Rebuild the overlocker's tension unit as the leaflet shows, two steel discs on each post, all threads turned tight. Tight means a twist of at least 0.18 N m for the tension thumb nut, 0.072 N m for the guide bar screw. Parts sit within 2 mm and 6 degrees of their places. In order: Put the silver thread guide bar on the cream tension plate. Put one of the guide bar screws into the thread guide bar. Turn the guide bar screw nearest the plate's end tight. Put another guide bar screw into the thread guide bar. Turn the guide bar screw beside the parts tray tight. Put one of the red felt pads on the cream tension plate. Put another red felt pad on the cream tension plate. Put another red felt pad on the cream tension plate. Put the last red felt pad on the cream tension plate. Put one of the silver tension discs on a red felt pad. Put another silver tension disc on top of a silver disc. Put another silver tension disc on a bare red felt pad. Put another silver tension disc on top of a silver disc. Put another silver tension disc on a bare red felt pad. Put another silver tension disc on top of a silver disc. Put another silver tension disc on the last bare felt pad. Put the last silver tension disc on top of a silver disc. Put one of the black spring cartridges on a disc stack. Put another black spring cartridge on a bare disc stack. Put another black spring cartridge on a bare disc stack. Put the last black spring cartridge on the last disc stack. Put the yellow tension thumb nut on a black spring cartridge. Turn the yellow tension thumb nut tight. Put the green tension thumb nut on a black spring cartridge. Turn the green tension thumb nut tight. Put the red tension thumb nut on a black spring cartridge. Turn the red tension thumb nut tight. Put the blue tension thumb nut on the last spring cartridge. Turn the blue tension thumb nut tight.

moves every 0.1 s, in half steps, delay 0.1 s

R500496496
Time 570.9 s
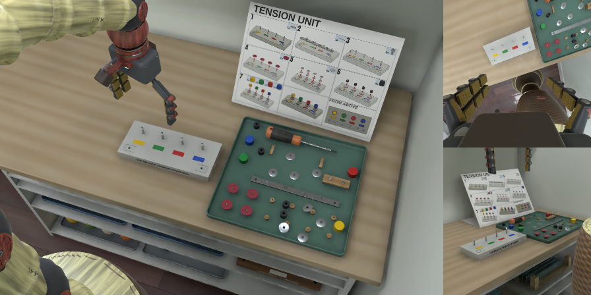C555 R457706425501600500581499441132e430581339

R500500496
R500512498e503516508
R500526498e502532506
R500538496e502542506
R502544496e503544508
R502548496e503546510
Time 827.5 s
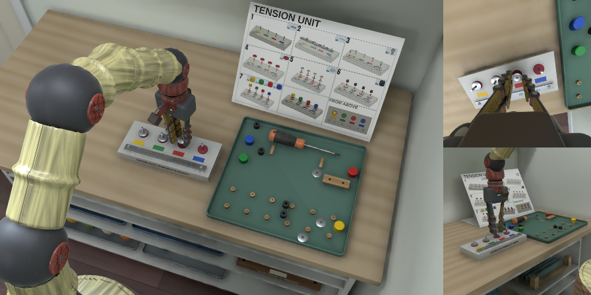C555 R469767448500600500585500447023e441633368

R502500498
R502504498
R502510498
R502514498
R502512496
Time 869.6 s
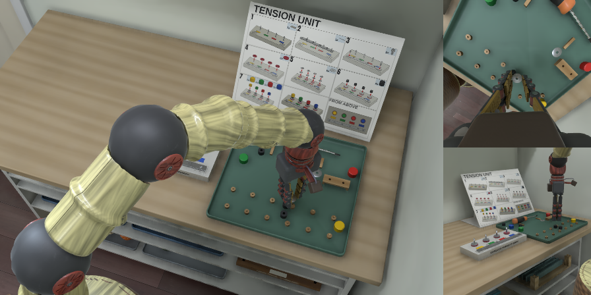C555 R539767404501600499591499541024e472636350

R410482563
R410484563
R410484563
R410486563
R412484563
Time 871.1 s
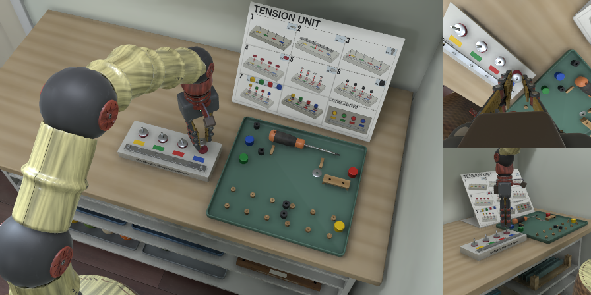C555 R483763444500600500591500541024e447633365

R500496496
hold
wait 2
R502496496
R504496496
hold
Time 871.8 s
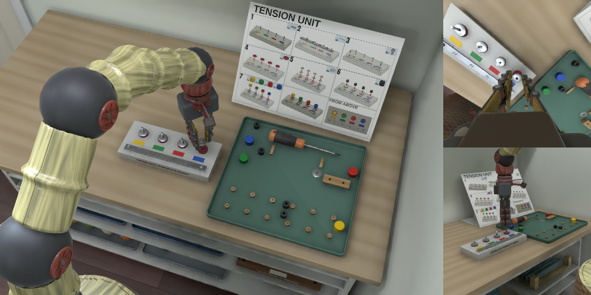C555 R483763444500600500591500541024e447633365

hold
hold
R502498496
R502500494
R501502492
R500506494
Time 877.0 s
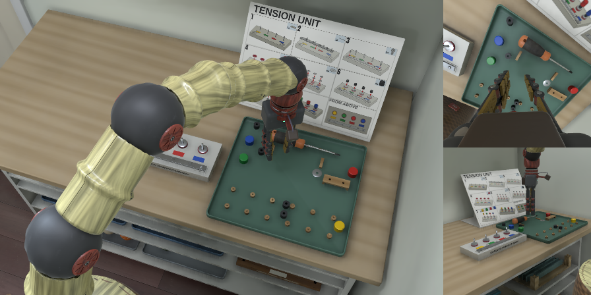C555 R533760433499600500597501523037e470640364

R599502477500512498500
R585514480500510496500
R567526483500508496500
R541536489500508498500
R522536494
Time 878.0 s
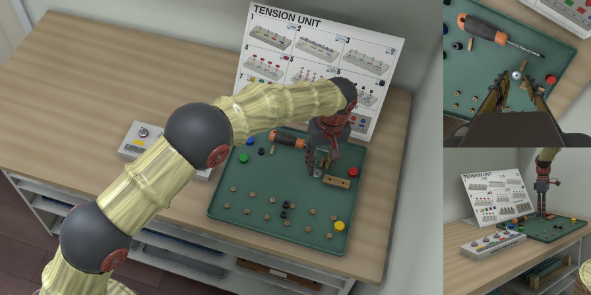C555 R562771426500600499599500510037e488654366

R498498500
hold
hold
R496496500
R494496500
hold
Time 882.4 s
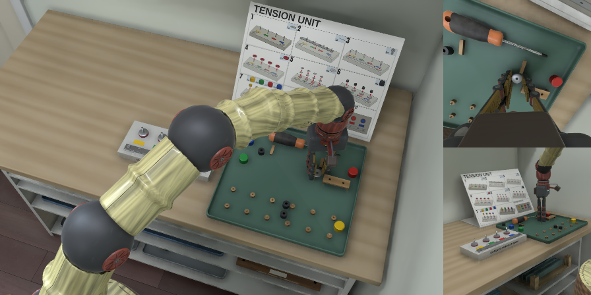C555 R562777426500600500600500504024e489657367

R498504498
R498502498
R498500498
hold
R498498498
R498496498
R496484500
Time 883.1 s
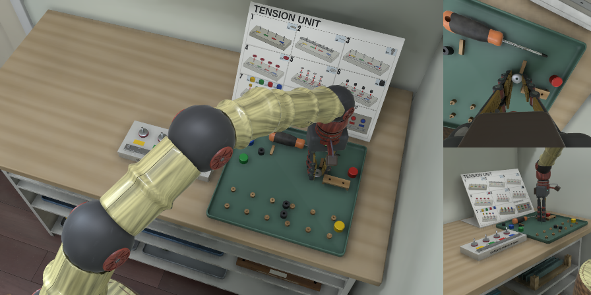C555 R562777426500600499600500504024e489657367

R492468501
R474456504
R450456508
R423464516
R403476521
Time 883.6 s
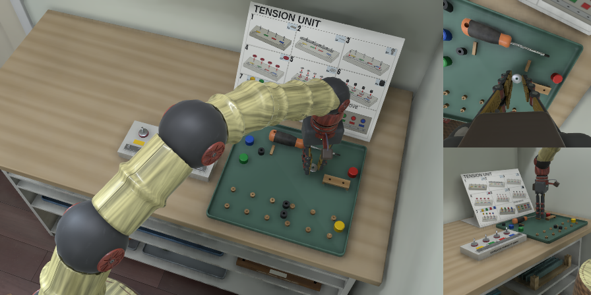C555 R556770427500600500600500504024e484651366

R393482522
R393482522
R395480522
R395482522
R395482522502500502500
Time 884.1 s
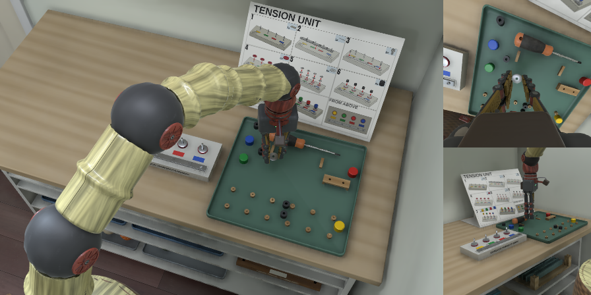C555 R529765433501600499600499504024e468641365

R395484520
R397484519
R401486519
R411492516
R423494516
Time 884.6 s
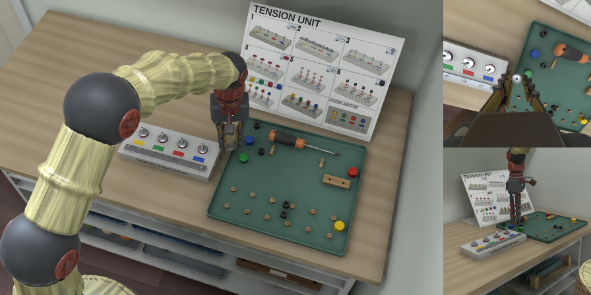C555 R500762440501600500600499504024e453634364

R439498512
R453500509
R466506504
R480506501
R492502499500500502500
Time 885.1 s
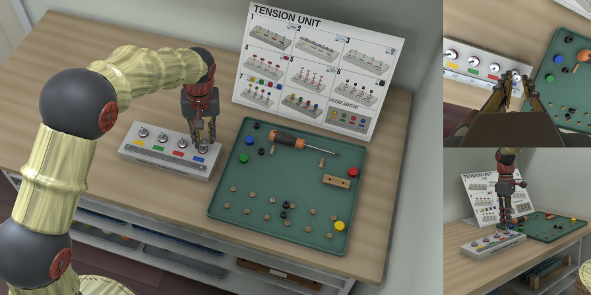C555 R484762444501600500600499504024e447632365

hold
hold
hold
hold
R502496496
R504496496
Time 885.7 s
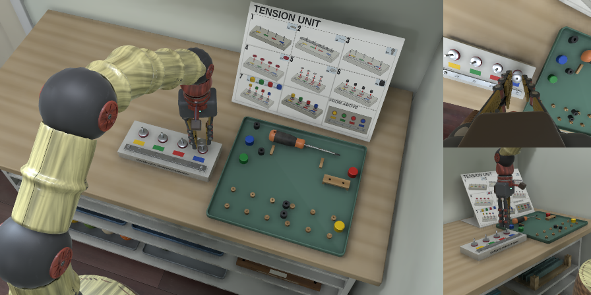C555 R483763444500600500600500504024e446633365

hold
hold
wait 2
R500500496
R500502496
R500506496
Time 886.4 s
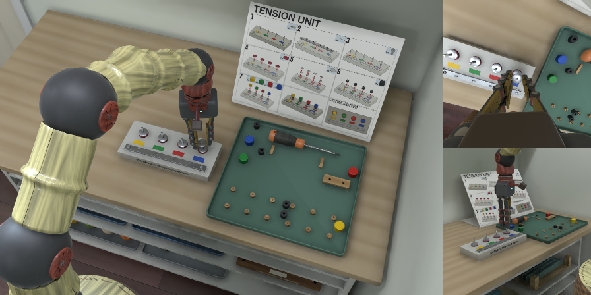C555 R484763443500600500600500504024e447633365

R500508498
R498508498
R498506496
R502504496
R504502496
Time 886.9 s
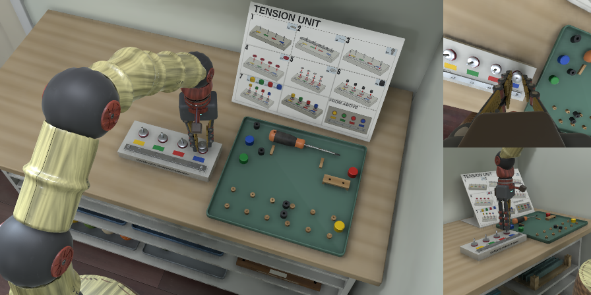C555 R483766443500600500600500504024e447633366

R502500498
R500498500
R500498498
R500496494
R500496494
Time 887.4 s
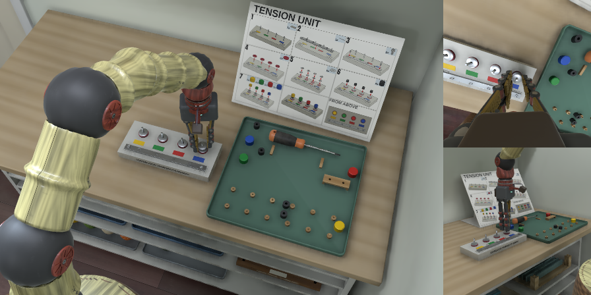C555 R484767443500600500600500504024e447634367

R500498496
R500502498
R500508498
R500510496
R500508496
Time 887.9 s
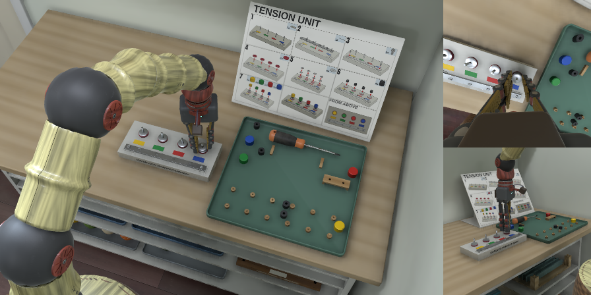C555 R484768443500600500600500504024e448634367

R500504496
R500502496
hold
R500500496
hold
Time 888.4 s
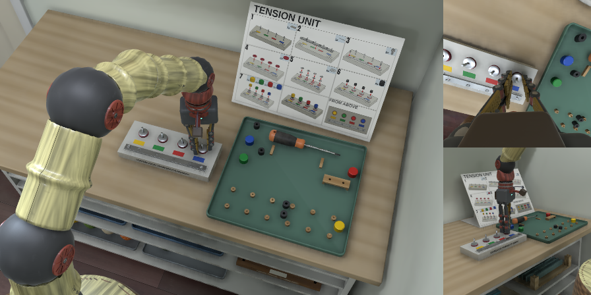C555 R484770443500600500600500504024e448635367

hold
R500498496500500500510
hold
hold
hold
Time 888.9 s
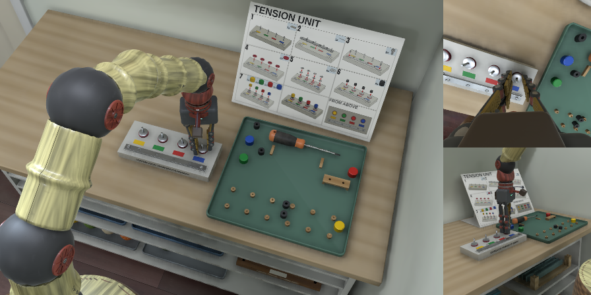C555 R483770443500600500600500504026e448635367

hold
hold
hold
R502480498
R502460498
R520450499500516500500
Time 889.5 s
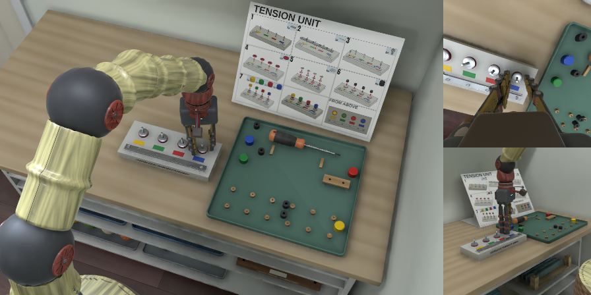C555 R484769443500600500600500504034e448635367

R548458497500540500494
R576474498500558500500
R592490499500568500500
R596496499500572500500
R596496497500574500500
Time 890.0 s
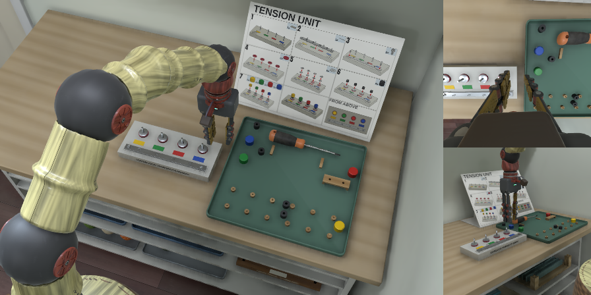C555 R498761443500600500594500465034e453634366

R588500496500568498500
R576506497500560498500
R558514498500548498500
R542522499500540498500
R524526498500526498500
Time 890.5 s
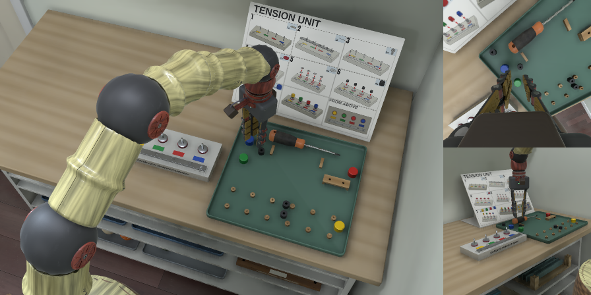C555 R521762443500600500557500418028e465641369

R510520497
R502510496502502498500
R500502496
hold
hold
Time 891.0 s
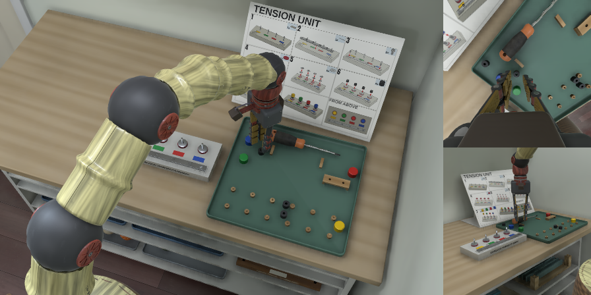C555 R524768443501600500547500412028e468644371

R502512500
R502528500
R502534500
R502528500
R500520498
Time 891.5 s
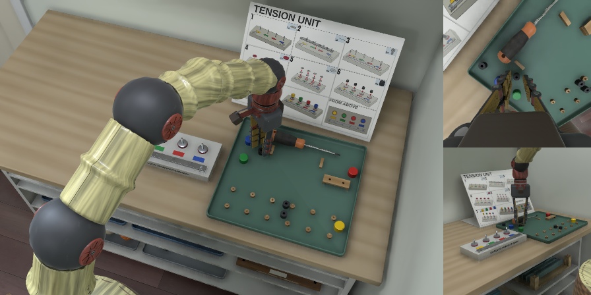C555 R525773444501600500547499412028e469647373

R500512496
R500504496
hold
hold
R500496498500500500482
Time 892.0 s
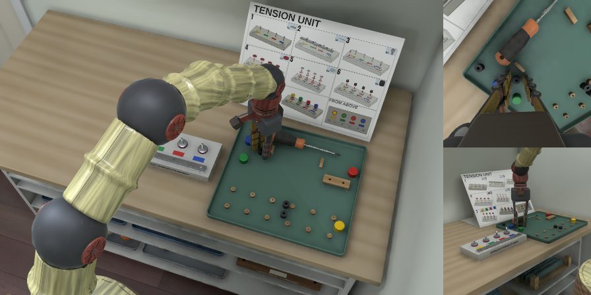C555 R525777444501600500547499412028e470648374

hold
hold
hold
hold
hold
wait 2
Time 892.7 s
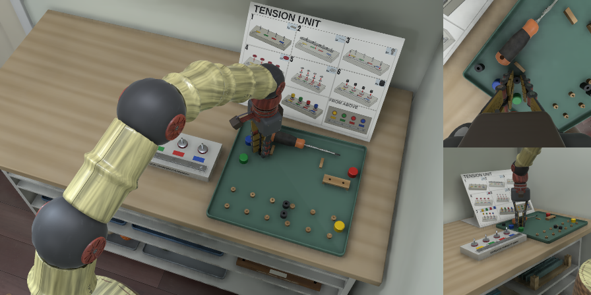C555 R525777444501600500547499412016e470648374

hold
hold
R500478498
R496458498
R482440501
R464438503
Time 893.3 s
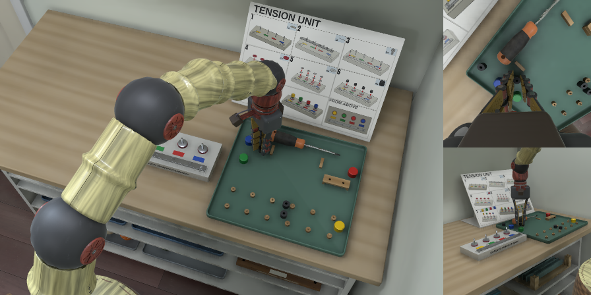C555 R524773444501600500547500412016e469646373

R436448509
R411466512
R399482515
R399486515
R401490513
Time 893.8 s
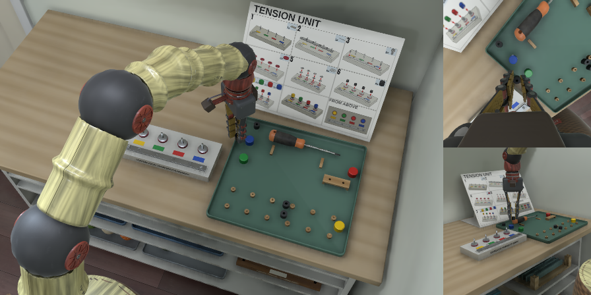C555 R505762447502600500547499412016e457638369

R401492513
R399496513
R399496515
R399496513
R401496513
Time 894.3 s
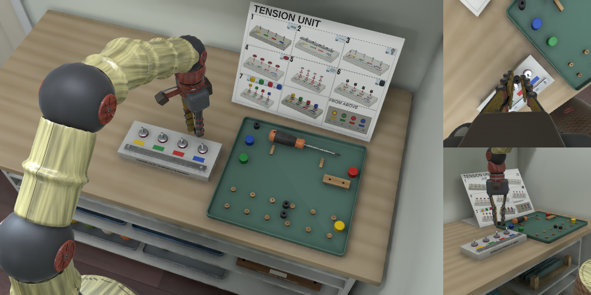C555 R478761452502600500547499412016e444634369

R405498513500500504500
R409496513
R419496510
R428498509
R442500506
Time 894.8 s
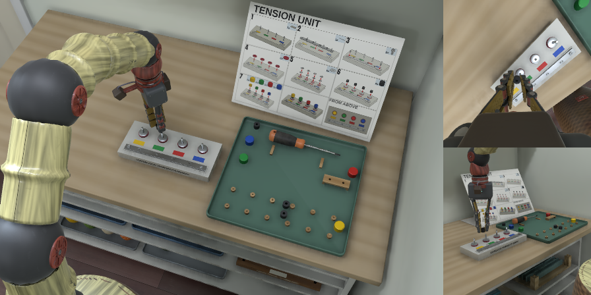C555 R452761456501600500547499412016e433632369

R456502505
R470504502
R482506499
R492502499
hold
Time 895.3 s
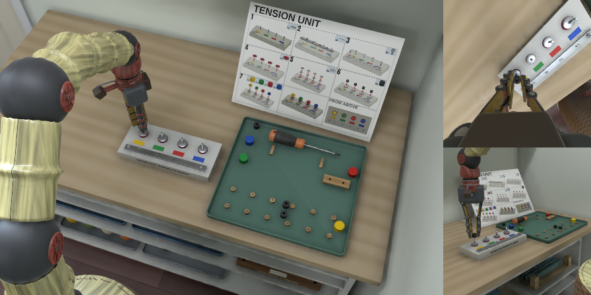C555 R441762458500600500547500412016e429633371

hold
hold
R502496498
R504498502
R504502502
R502506500
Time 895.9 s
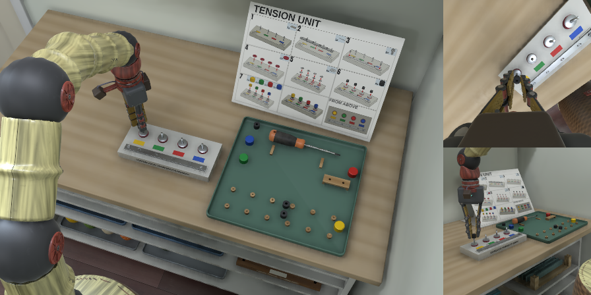C555 R441763458500600500547500412016e429633371

R500506498
R498506500
R500506498
R502504496
hold
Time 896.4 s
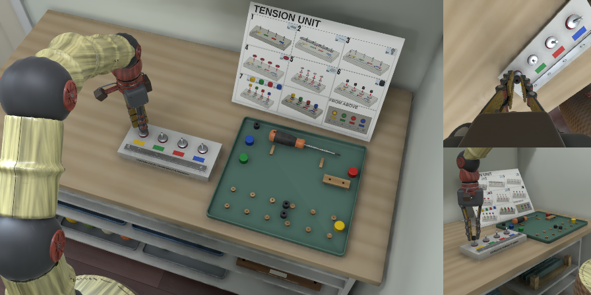C555 R441765459500600500547500412016e429634373

R502496498
hold
R498498496
hold
hold
R500500498
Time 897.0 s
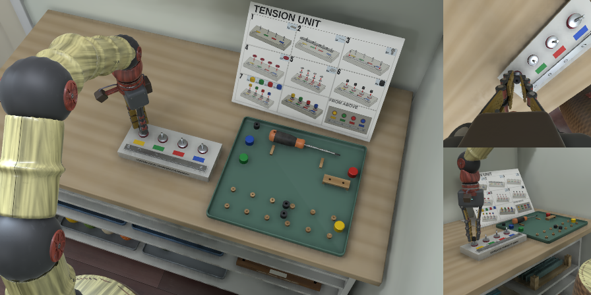C555 R441766458500600500547500412016e430634373

R500504498
R500508498
R500508498
R500504498
R500500498
